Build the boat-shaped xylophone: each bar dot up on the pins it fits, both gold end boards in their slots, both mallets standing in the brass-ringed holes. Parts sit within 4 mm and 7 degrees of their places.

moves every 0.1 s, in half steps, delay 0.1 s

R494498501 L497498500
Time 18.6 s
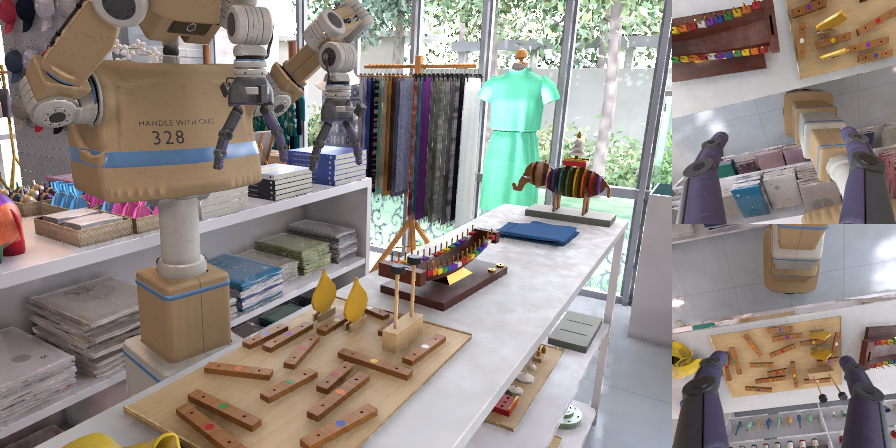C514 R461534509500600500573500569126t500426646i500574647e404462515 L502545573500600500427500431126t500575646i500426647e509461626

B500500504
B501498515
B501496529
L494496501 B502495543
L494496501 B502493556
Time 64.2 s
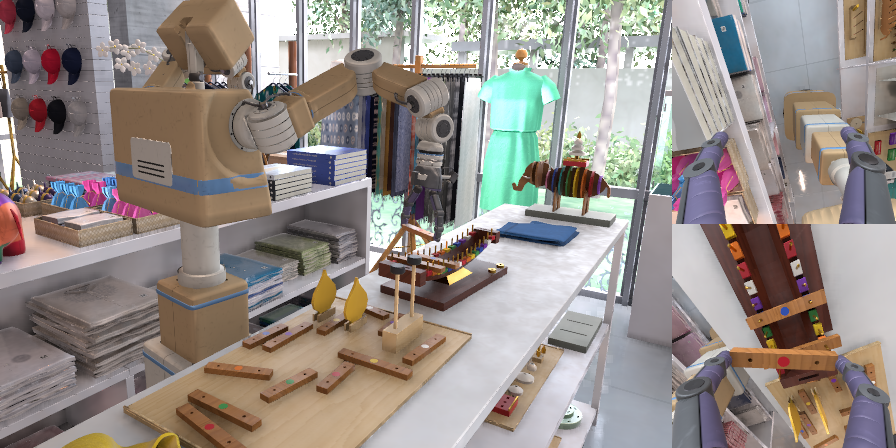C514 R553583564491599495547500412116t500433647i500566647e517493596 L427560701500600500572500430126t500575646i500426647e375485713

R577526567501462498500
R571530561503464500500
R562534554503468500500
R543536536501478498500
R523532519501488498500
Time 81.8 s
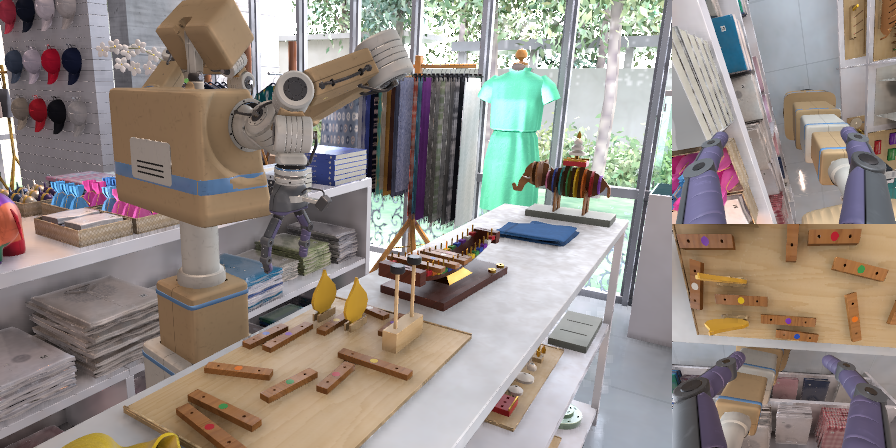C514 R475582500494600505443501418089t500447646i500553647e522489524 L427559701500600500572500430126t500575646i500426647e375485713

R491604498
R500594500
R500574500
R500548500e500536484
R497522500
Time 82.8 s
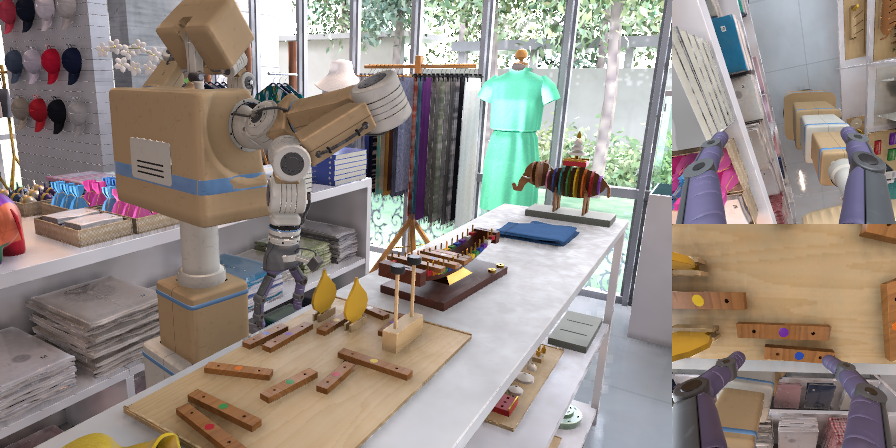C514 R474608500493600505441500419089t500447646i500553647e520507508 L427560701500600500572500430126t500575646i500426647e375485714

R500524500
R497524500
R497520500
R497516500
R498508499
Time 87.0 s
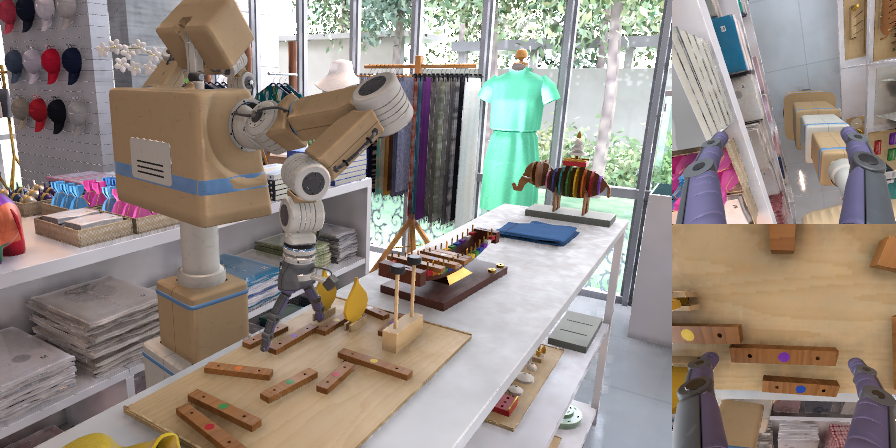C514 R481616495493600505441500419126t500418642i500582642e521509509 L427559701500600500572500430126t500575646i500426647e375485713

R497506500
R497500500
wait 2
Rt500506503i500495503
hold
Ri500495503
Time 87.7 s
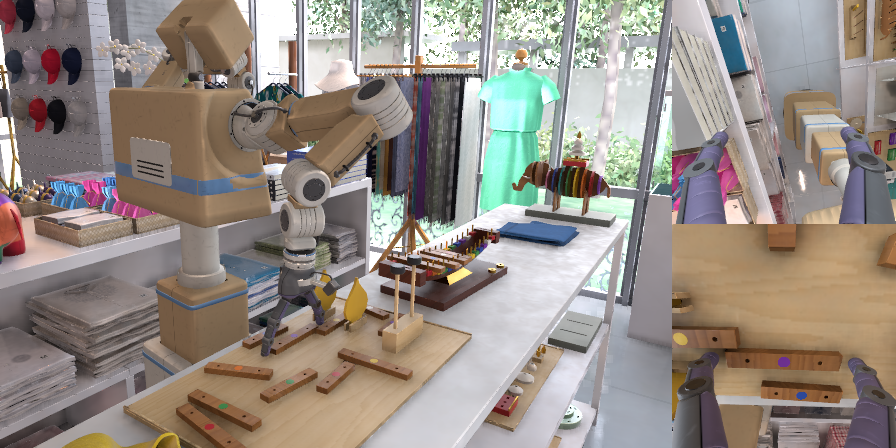C514 R481618495493600505441500419126t500419642i500581642e520510508 L427559701500600500572500430126t500575646i500426647e375485713

Rt500503502i500494503
Ri500494502
Rt500502501
Rt500504501i500496501
Rt500505500i500494500
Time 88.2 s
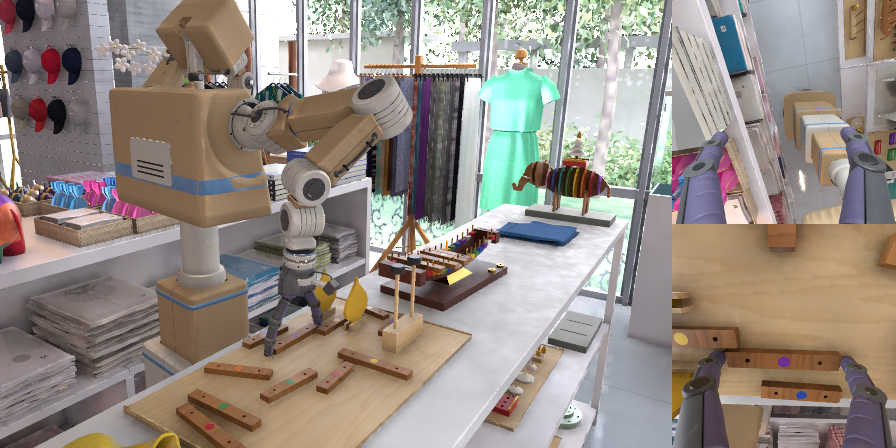C514 R481618495493600505441500419126t500424646i500573646e521510508 L427559701500600500572500430126t500575646i500426647e375485713

Rt500505500
Ri500499501
Rt500507503i500490504
Rt500513505i500479506
Rt500517505i500470505
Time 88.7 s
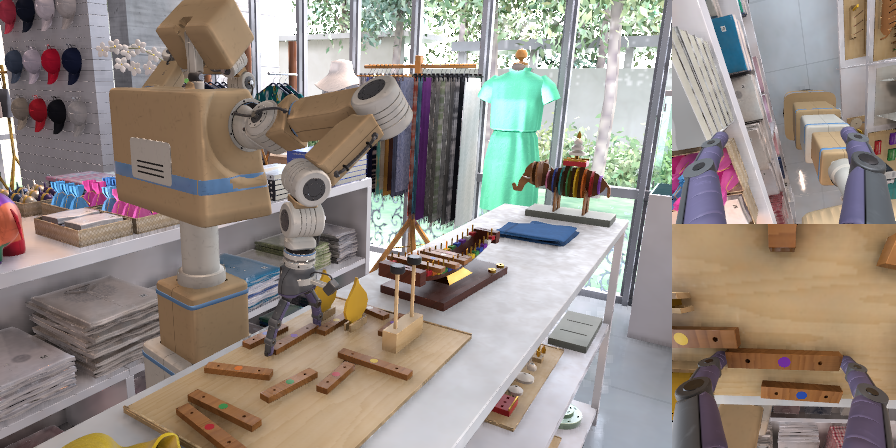C514 R481618495493600505441500419126t500428645i500572646e521510508 L427559701500600500572500430126t500575646i500426647e375485713

hold
R497490500t500518504
R499472502
R506446502500496500500
R519422505500492500500
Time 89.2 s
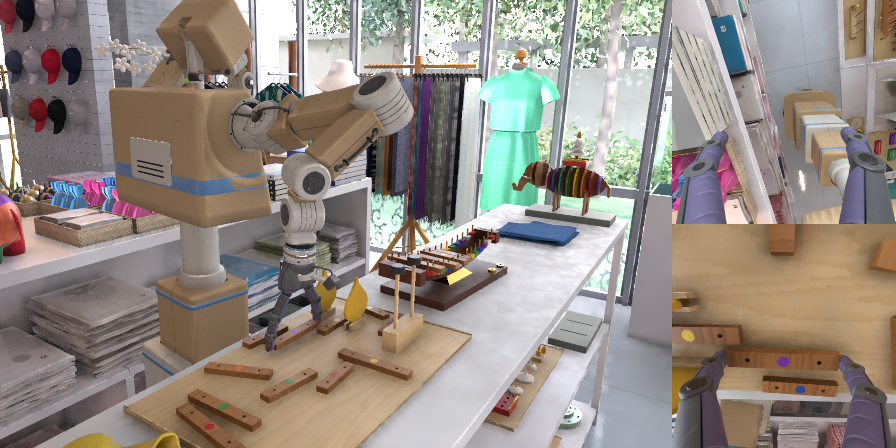C514 R481614495493600505442500419124t500429646i500570647e521509509 L427559700500600500572500430126t500575646i500426647e375485713

R538410508500486500500
R558410514501480498500
R573412516503476500500e509418599
R578420518502474501500e501430602
R586426522500470500500
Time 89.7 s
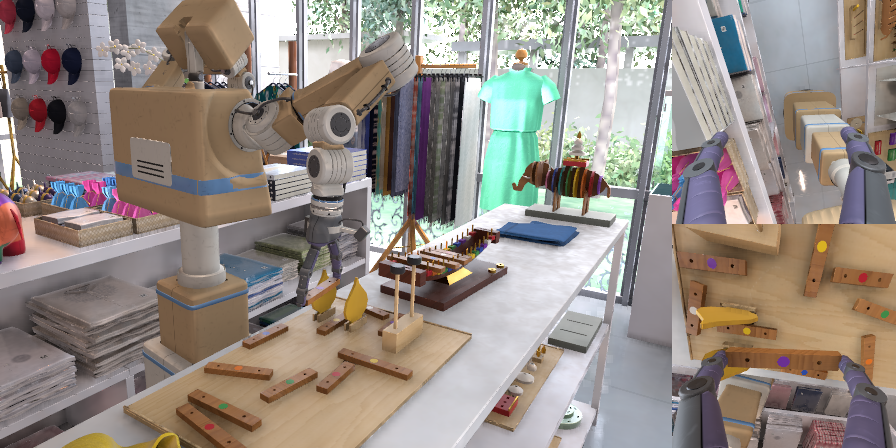C514 R495592498492600504456500410124t500429646i500570647e525490528 L427560701500600500572500430126t500575646i500426647e375485713

R590432525500468500500
R594438531501466498500
R591442534501466498500
R589450540501464498500
R593462548501462498500
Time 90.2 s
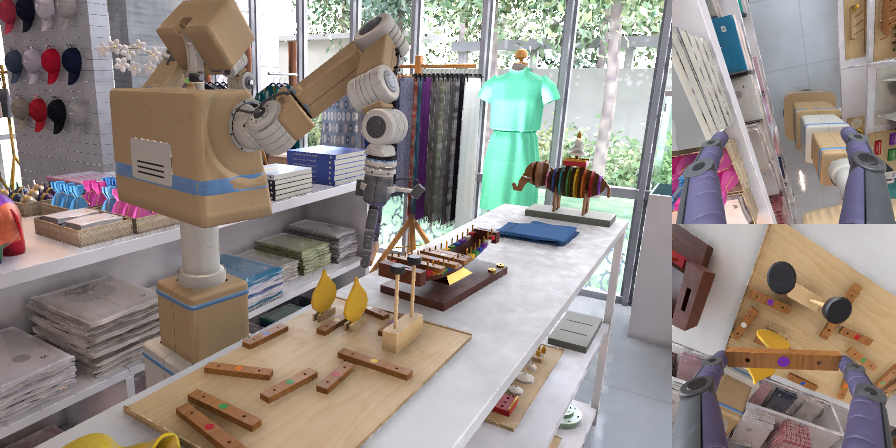C514 R520576506491600501484499401124t500429646i500570647e523479552 L427559701500600500572500430126t500575646i500426647e375485713

R589478558500460500500
R585492567500460500500e496502549
R577504574501460498500
R570516579501460498500
R564524586501460498500
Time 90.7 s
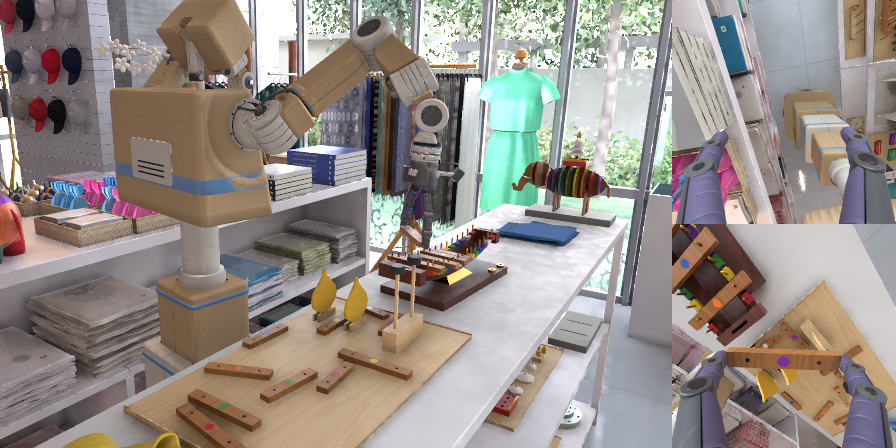C514 R543573523491600498520500402124t500429646i500570647e522478566 L427559701500600500572500430126t500575646i500426647e375485713

R557528594501460498500
R546528598501462498500
R542530603501462498500
R538528604501462498500e493524549
R533528605501462498500e491524545
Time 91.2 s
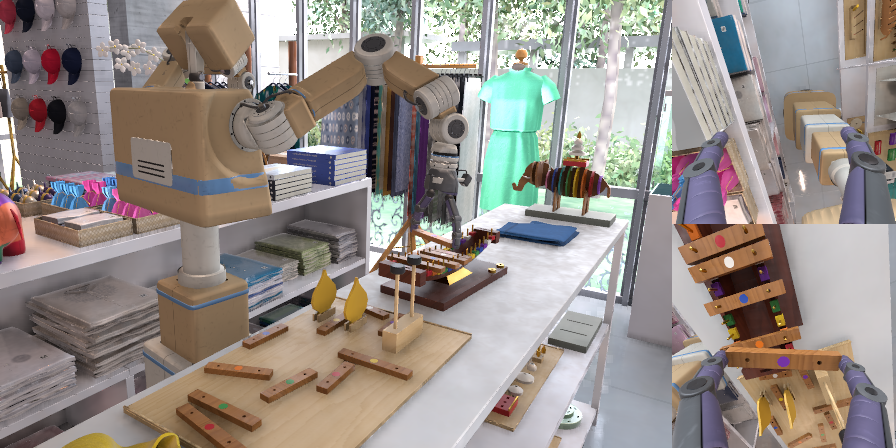C514 R557582548492600494554500416124t500429646i500570647e523486581 L427560701500600500572500430126t500575646i500426647e375485713

R528530601501466498500
R524534590501470498500
R518534569501476498500
R510536542501486498500
R503526518503494500500
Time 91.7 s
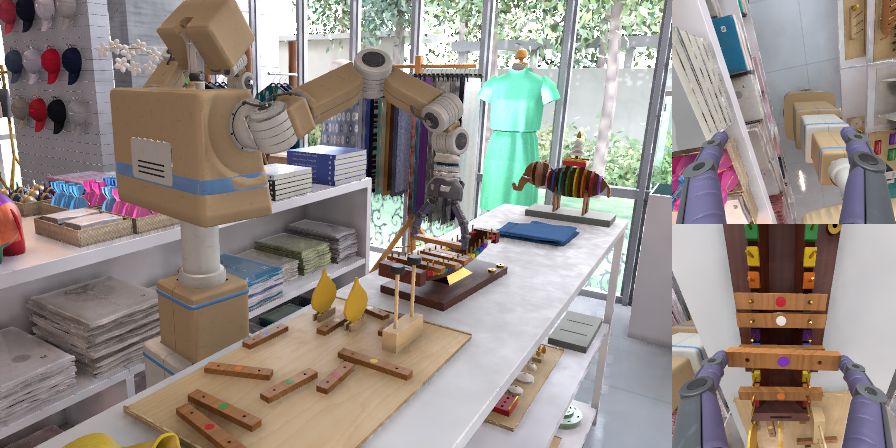C514 R564591571494600492574500433124t500429646i500570647e521494592 L427560701500600500572500430126t500575646i500426647e375485713

R499510504
R497500500501500498500
hold
hold
R497500497
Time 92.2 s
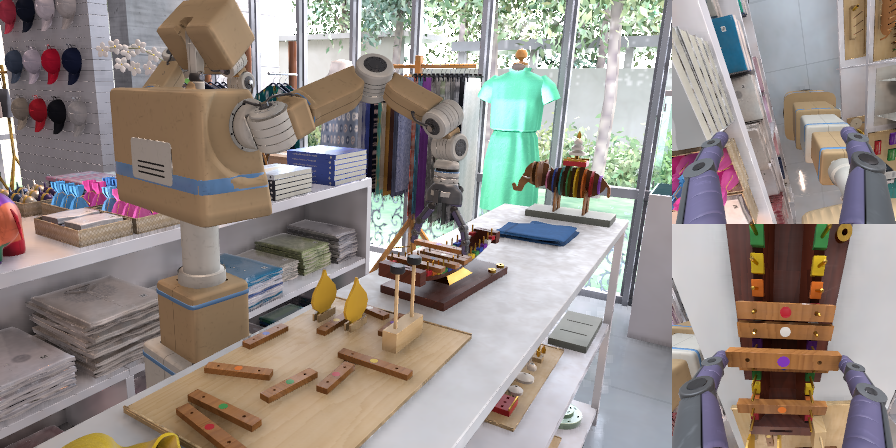C514 R565594573494600493575500434124t500429646i500570647e522497593 L427559701500600500572500430126t500575646i500426647e375485713

R498504496
R498506496
R497504497
R496504499
R497504500
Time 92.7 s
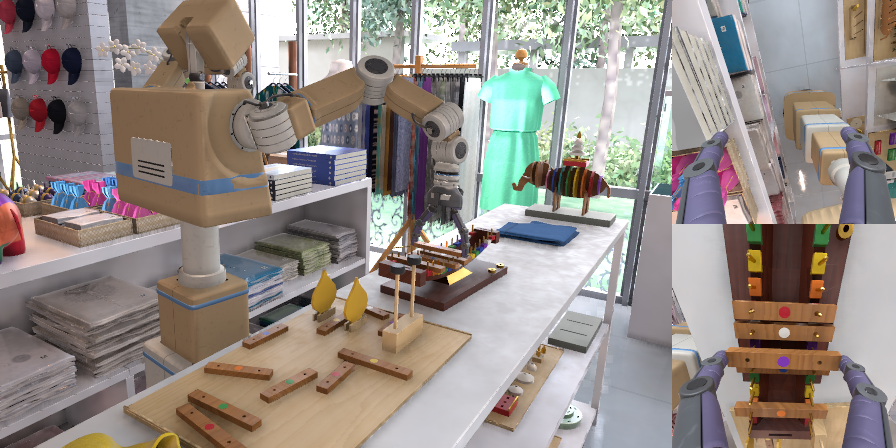C514 R565596572494600493575500434124t500429646i500570647e522498593 L427560701500600500572500430126t500575646i500426647e375485713

R498504499
R498504499
R497504497
R496506499
R497508500
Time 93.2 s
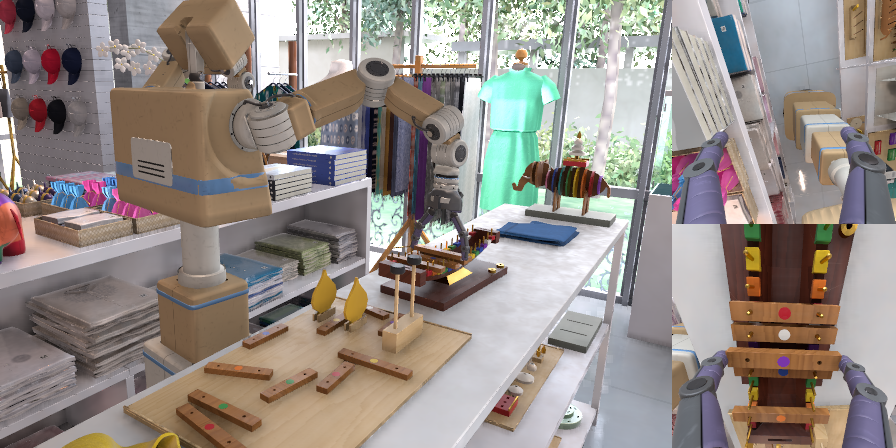C514 R565598572494600493575500434124t500429646i500570647e523499593 L427559701500600500572500430126t500575646i500426647e375485713

R497508500
R498508499
R498508499
R498508499
R497508500
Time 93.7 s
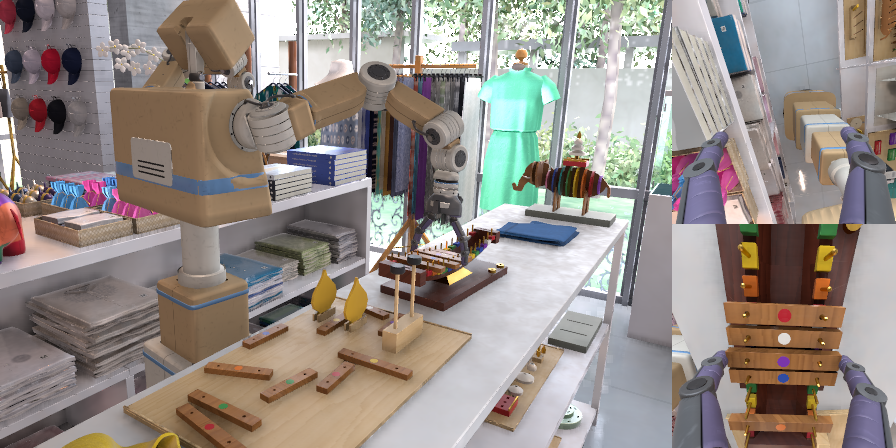C514 R565601572494600493575500434124t500429646i500570647e524501593 L427560701500600500572500430126t500575646i500426647e375485713

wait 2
Rt500515504i500476505
R498500499t500506502i500490503
R498498499t500499500i500501500
R497494500t500497500i500503500
R497478500t500496499i500504499
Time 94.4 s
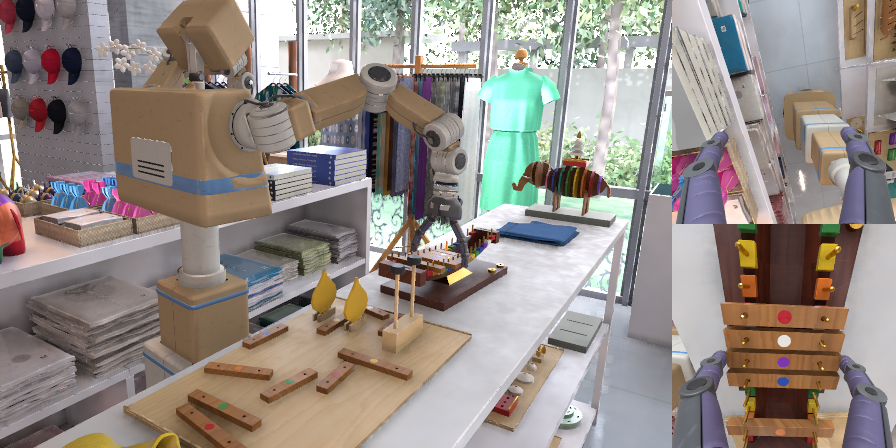C514 R565602572494600493575500434126t500427646i500571647e524502593 L427560701500600500572500430126t500575646i500426647e375485713

R497458497t500486493i500514493
R497436482501506498500t500483489i500517489e491458485
R495430462501514498500t500487491i500514491e493450474
R494450435503526497500e503460461
R494478417503534497500t500499499
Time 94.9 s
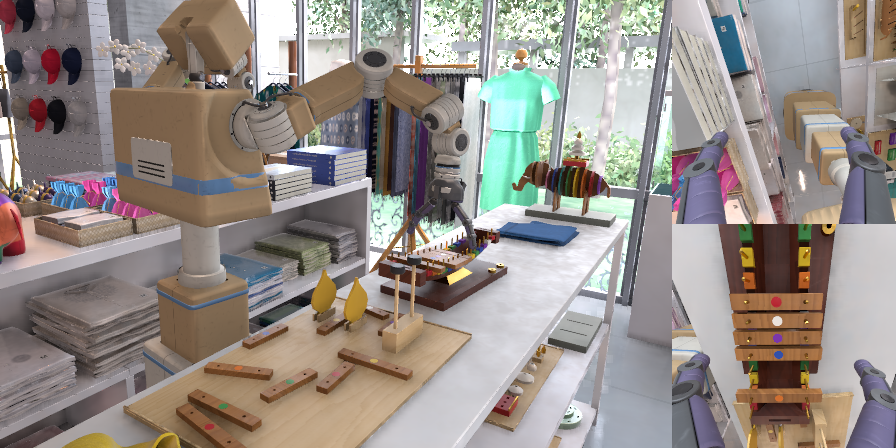C514 R565589568495600495571500429126t500410636i500588638e522494590 L427560701500600500572500430126t500575646i500426647e375485713

R494494404503538497500
R494498404504538495500
R492498406502538494500
R491498407502540494500
R490498409502540494500
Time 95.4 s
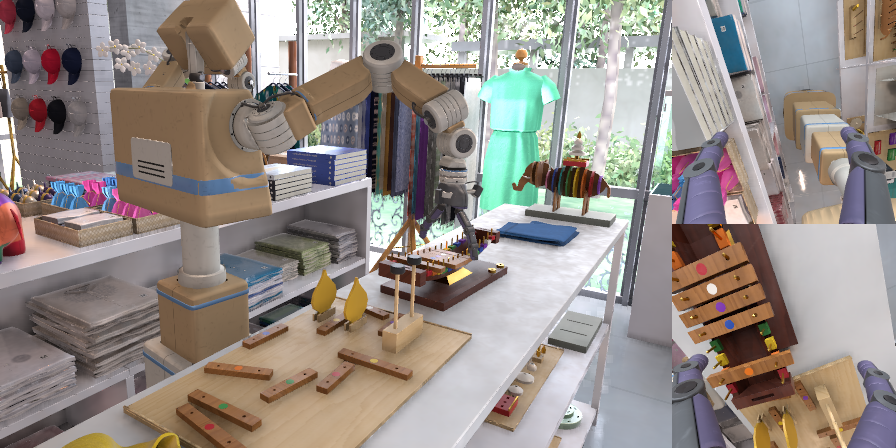C514 R563588543498600499542500409126t500409636i500589637e527490576 L427559701500600500572500430126t500575646i500426647e375485713

R487498409501538493500
R486500410501538493500e508494437
R485502415499538494500
R482502415499540494500
R479504415499540494500
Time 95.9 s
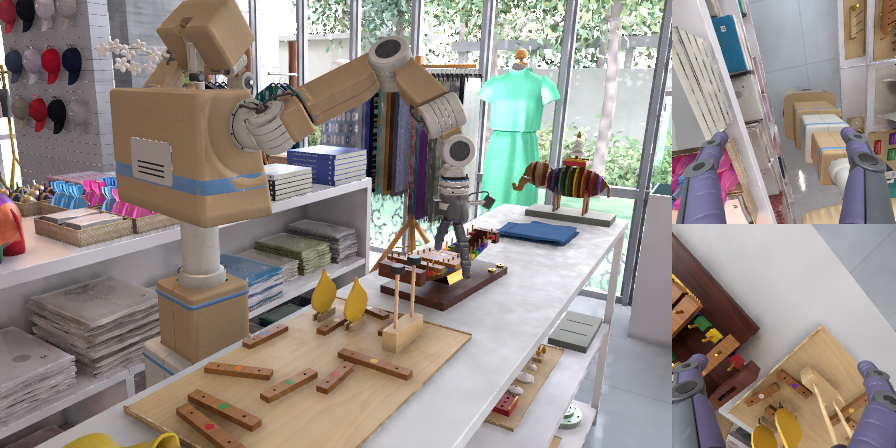C514 R561589520503600501508500400126t500409636i500589637e530489559 L427559701500600500572500430126t500575646i500426647e375485713

R478504417498538493500
R475504420498538493500
R473504420498540493500
R470506423498538493500
R469506425498538493500
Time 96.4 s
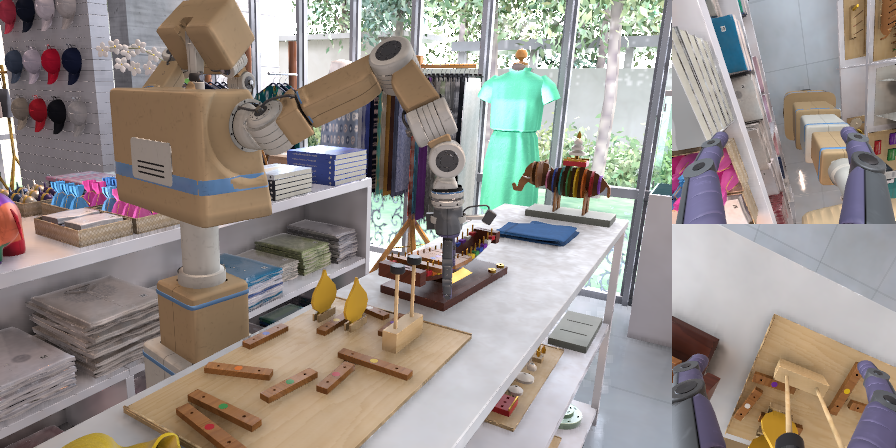C514 R556591500508600498475500403126t500409636i500589637e530491544 L427559701500600500572500430126t500575646i500426647e375485713

R466504428497538495500e490504453
R462504430497540495500
R460504433495538493500
R457506433495538493500
R454506436495538496500
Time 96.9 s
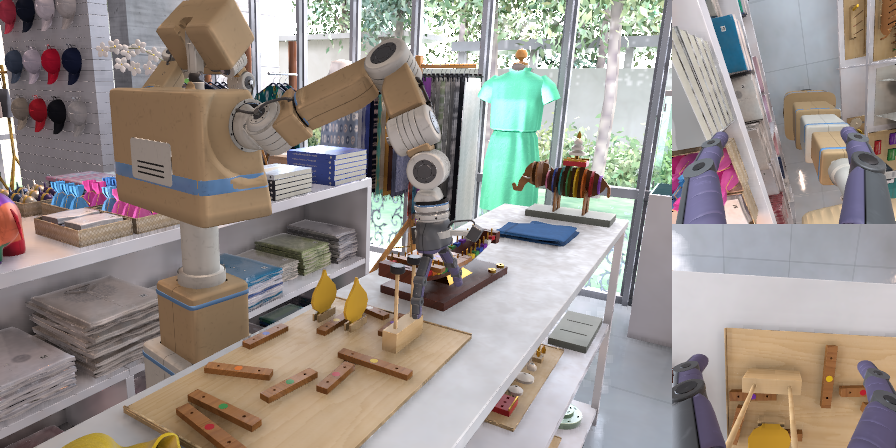C514 R546594479512599492441500419126t500409636i500589636e527493531 L427559701500600500572500430126t500575646i500426647e375485713

R451506436495540496500
R450504441494538495500
R446504443494538495500
R442504444494538498500
R440504447494538498500
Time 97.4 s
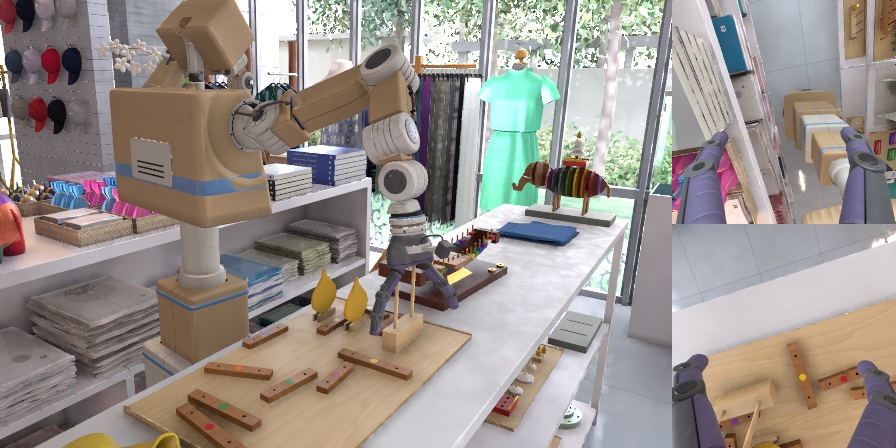C514 R534596464512598484418500443126t500409636i500589636e525496521 L427559701500600500572500430126t500575646i500426647e375485713

R438506449493538496500e487510471
R434506451494540498500
R430506453494540498500
R429506454493538499500e495530478
R426506454493538499500e497536479
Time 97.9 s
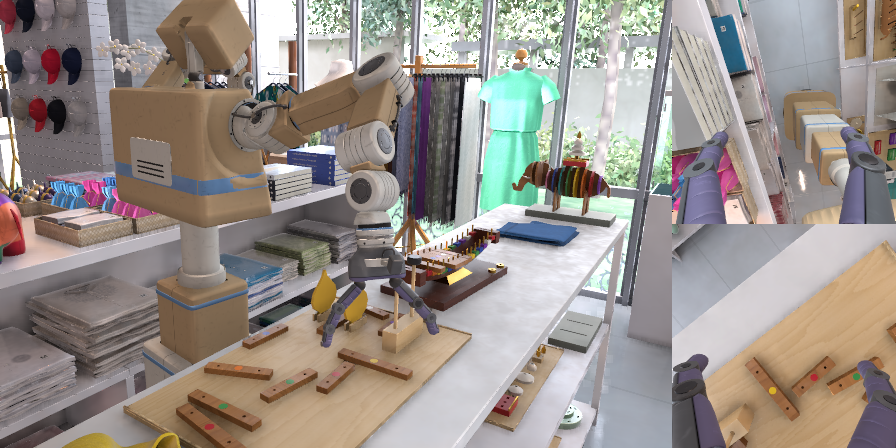C514 R516598450506597475402500478126t500409636i500589636e521500513 L427560701500600500572500430126t500575646i500426647e375485714

R425504456493538499500
R424504460493540499500 L497498500
R421506461494540501500e490544474
R418506461493540502500e489552473
R415506461493538502500
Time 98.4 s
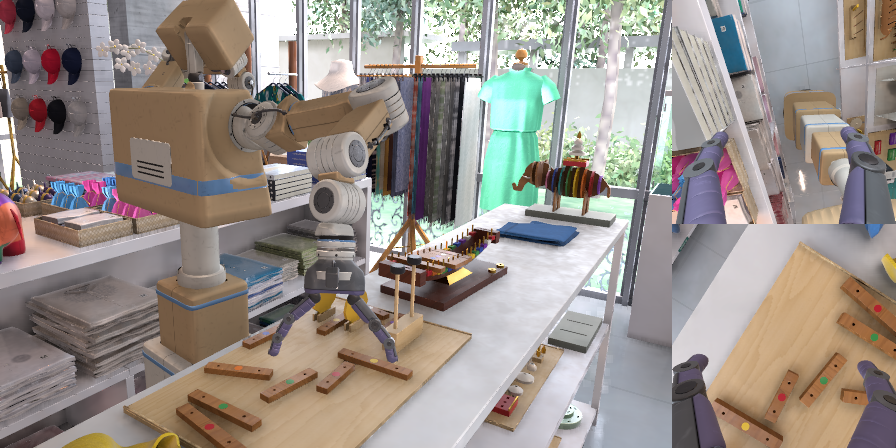C514 R497600439496595470401500514126t500409636i500589636e519510506 L427560701500600500572500430126t500575646i500426647e375485713

R414506463492538501500
R413506464493538502500
R417504468495536503500
R447502479496524502500
hold
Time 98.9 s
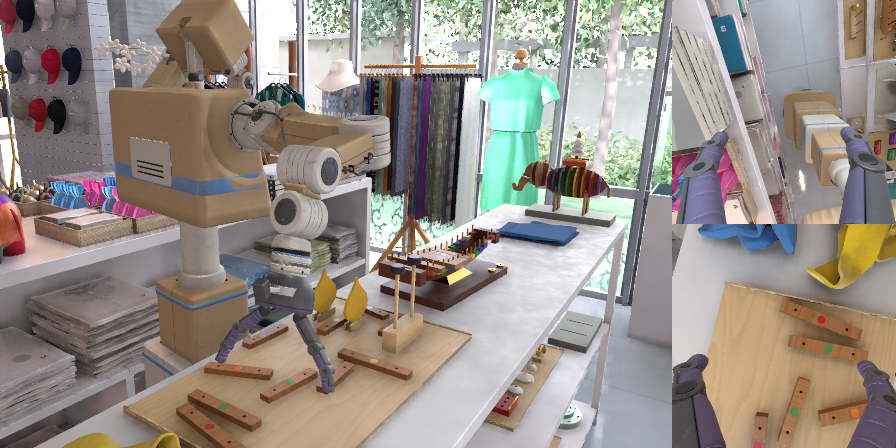C514 R475602430483593468411499546126t500409636i500589636e512525498 L427560701500600500572500430126t500575646i500426647e375485714

R496498499
hold
R491498498500502500500
R465502486499516502500
R434506474496530502500
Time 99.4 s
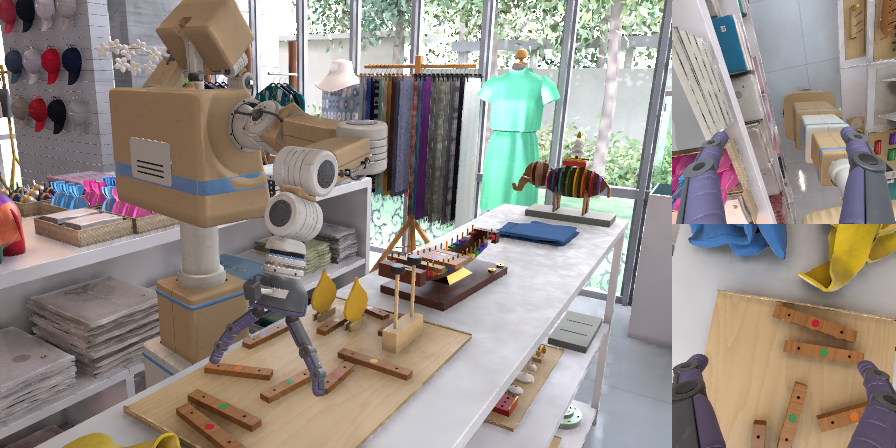C514 R473602429482593468413500549126t500409636i500589636e511527497 L427560701500600500572500430126t500575646i500426647e375485714

R420512471496534502500
R424516473496532502500
R446524481496522502500
R471528489497512500500
R488518495
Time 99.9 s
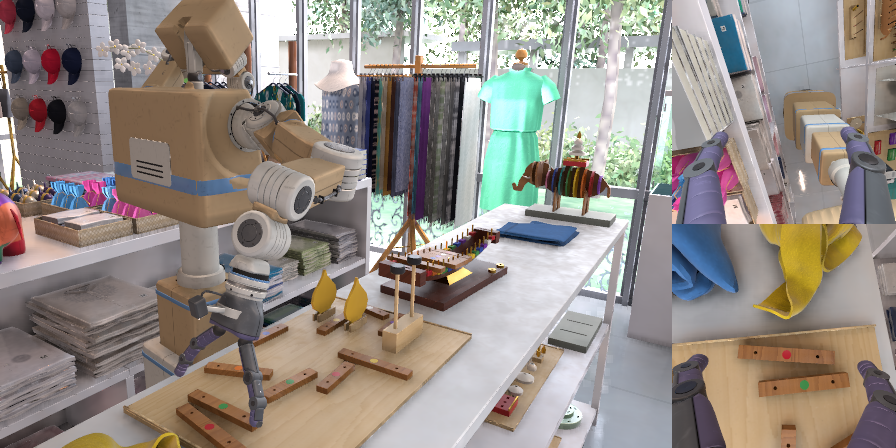C514 R457608423472592471428500569126t500409636i500589636e499537491 L426559700500600500572500430126t500575646i500426647e375485714

hold
R499498502499500502500
hold
R497498500500500500500
hold
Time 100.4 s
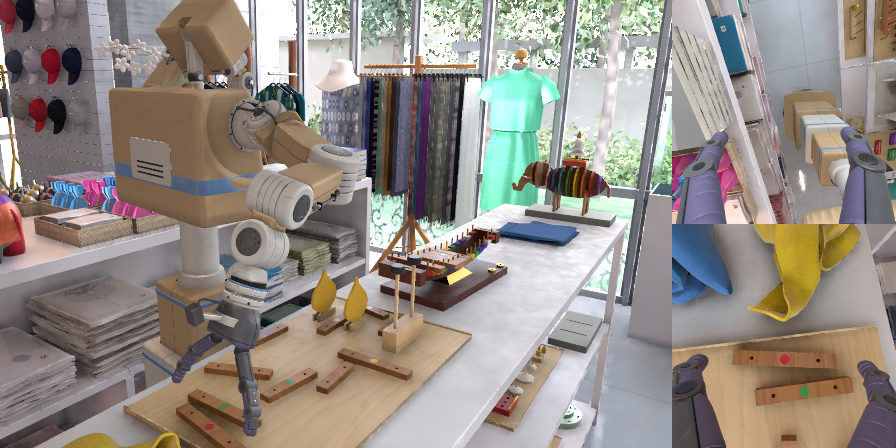C514 R456609423471591471429500570126t500409636i500589636e498538490 L427560701500600500572500430126t500575646i500426647e375485714

hold
R496510502
R495524503
R497532503
R499534502
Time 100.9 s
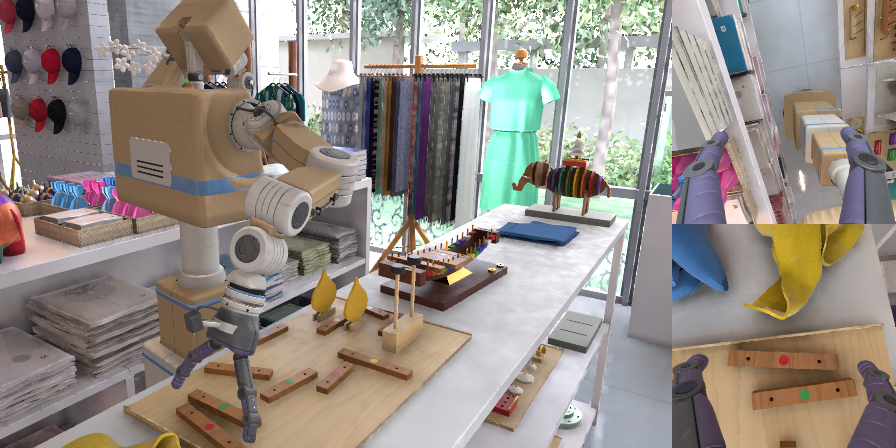C514 R455613423471591471429500570126t500409636i500589636e497539490 L427560701500600500572500430126t500575646i500426647e375485714

R497530500
R497524500
R497510500
hold
hold
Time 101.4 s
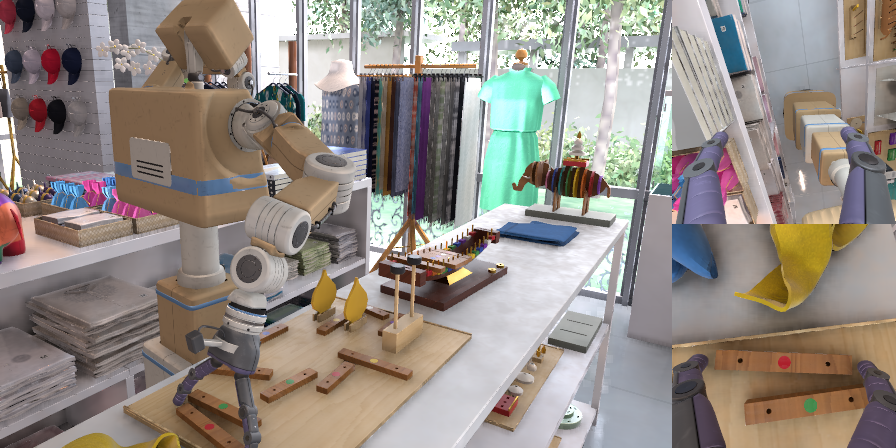C514 R455619423471591471429500570126t500409636i500589636e496542491 L427560701500600500572500430126t500575646i500426647e375485714

hold
Rt500507504i500496503
hold
Rt500506504i500496503
Ri500496503
Rt500502502i500496503
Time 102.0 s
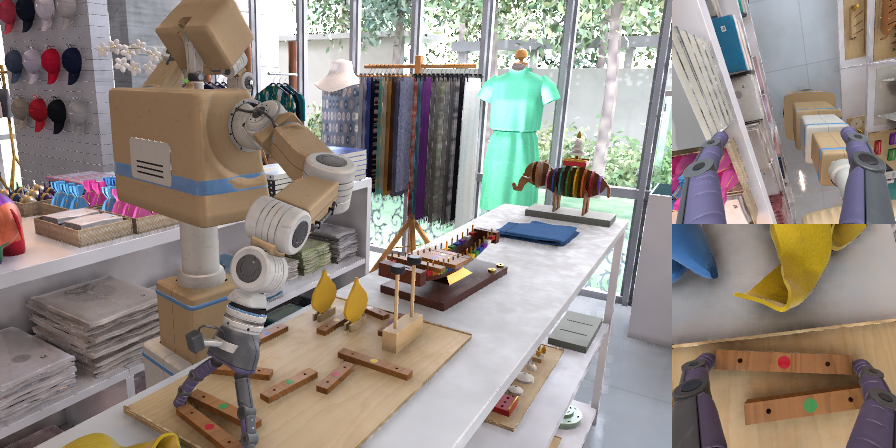C514 R455619423471591471429500570126t500416640i500586639e496542491 L427560701500600500572500430126t500575646i500426647e375485714

Rt500503502i500495503
Rt500504502i500495503
Rt500502501i500496502
Rt500507503i500487505
Rt500513505i500478507
R499490502t500516506i500475508
R500472503t500516506
R507452514
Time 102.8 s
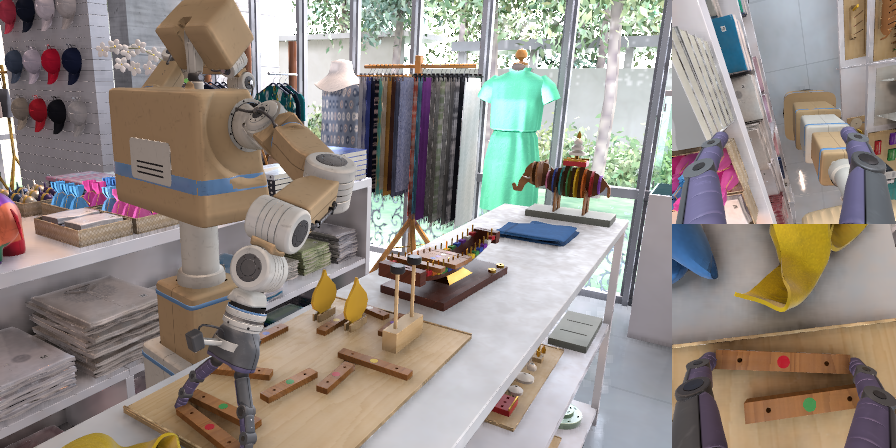C514 R456619423471591471429500570126t500418642i500580642e496542491 L427560701500600500572500430126t500575646i500426647e375485714

R520438532
R538438555
R549444572500500500500
R555452584
R557456588
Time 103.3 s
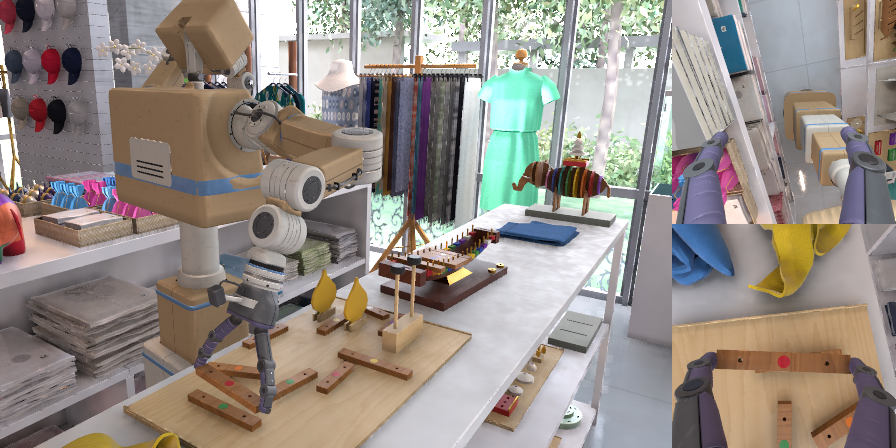C514 R463605433472591470429501570126t500419642i500580642e511527497 L427560701500600500572500430126t500575646i500426647e375485714

R559456592503498500500e544384570
R558458590e536406576
R560458588502498501500
R560456588
R560456588502498501500
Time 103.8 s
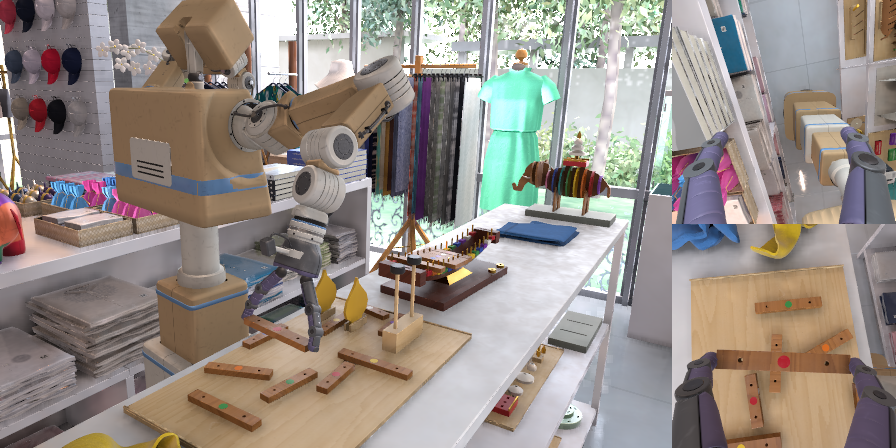C514 R479594456473591470428501569126t500419642i500580642e523499516 L427560701500600500572500430126t500575646i500426647e375485713

R560456588
R560456588
R556456586502500501500
R556456586e490458609
R556456586
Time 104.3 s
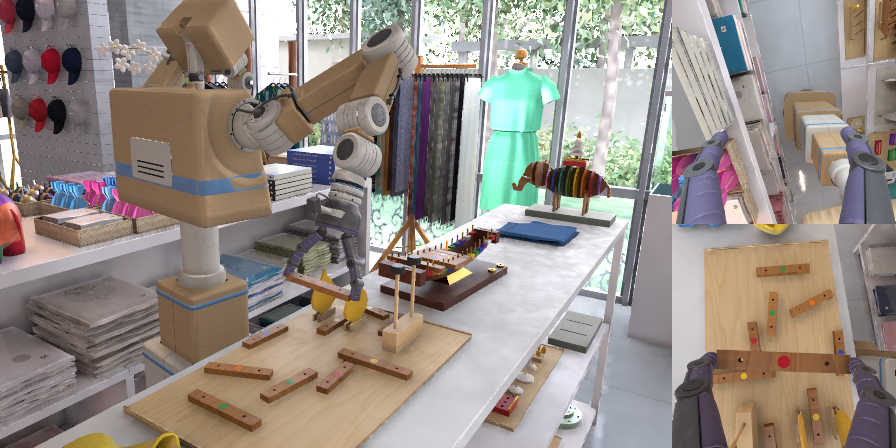C514 R495583479472591470427501568126t500419642i500580642e526485543 L427560701500600500572500430126t500575646i500426647e375485713

R559460585501498498500
R561464587
R561472589
R563484591e468490580
R563494591503498500500e471494564
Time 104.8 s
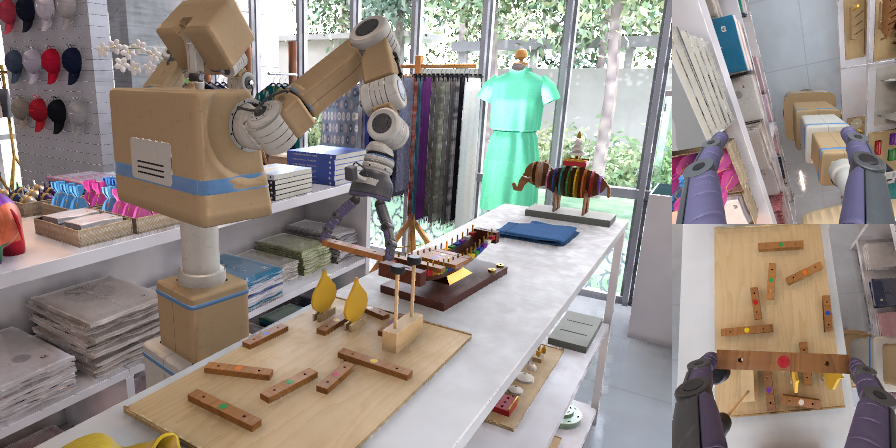C514 R511574502473591469426501567126t500419642i500580642e520478571 L427560701500600500572500430126t500575646i500426647e375485713

R563500591e474500556
R563510591e482508547
R561522589e492514535
R561530589500498500500e500518526
R561536587e506522521
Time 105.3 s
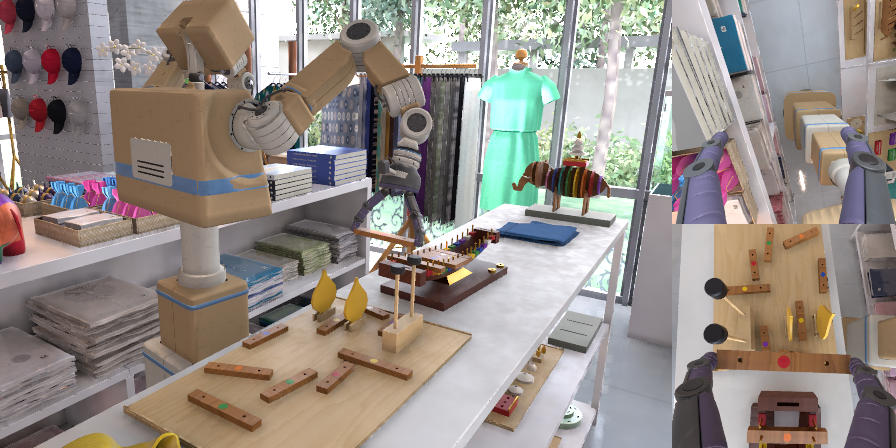C514 R528576526473591469425500566126t500419642i500580642e515479585 L427560701500600500572500430126t500575646i500426647e375485713

R556538580
R546542569504498498500
R535542555
R522538533
R510526513
